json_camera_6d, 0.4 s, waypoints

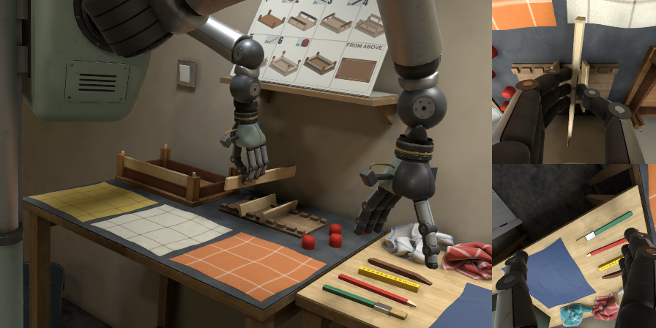R 261 132 881, -9 97 24, -47 -25 84, 126, tips 0 -75 145, 23 74 147, 0 74 147, -23 74 147. L 5 29 1343, 3 93 35, -74 -22 64, 2, tips 0 10 144, 23 -9 146, 0 -9 146, -23 -9 147. Base. Camera 480, 9 -97 -24
{"right": {"position": [0.261, 0.132, 0.881], "rotation": [-0.877, 0.032, -0.479, -0.471, -0.254, 0.845], "gripper": 0.126, "thumb": [0.000, -0.075, 0.145], "index": [0.023, 0.074, 0.147], "middle": [0.000, 0.074, 0.147], "ring": [-0.023, 0.074, 0.147]}, "left": {"position": [0.005, 0.029, 1.343], "rotation": [-0.672, 0.281, -0.685, -0.740, -0.218, 0.636], "gripper": 0.002, "thumb": [0.000, 0.010, 0.144], "index": [0.023, -0.009, 0.146], "middle": [0.000, -0.009, 0.146], "ring": [-0.023, -0.009, 0.147]}, "base": [0.000, 0.000, 0.000]}

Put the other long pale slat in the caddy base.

{"right": {"position": [0.261, 0.132, 0.881], "rotation": [-0.877, 0.033, -0.479, -0.471, -0.252, 0.845], "gripper": 0.126, "thumb": [0.000, -0.075, 0.145], "index": [0.023, 0.074, 0.147], "middle": [0.000, 0.074, 0.147], "ring": [-0.023, 0.074, 0.147]}, "left": {"position": [-0.121, -0.019, 1.432], "rotation": [-0.841, 0.215, -0.496, -0.537, -0.235, 0.810], "gripper": 0.000, "thumb": [0.000, -0.014, 0.131], "index": [0.023, 0.003, 0.141], "middle": [0.000, 0.003, 0.140], "ring": [-0.023, 0.005, 0.140]}, "base": [0.000, 0.000, 0.000]}
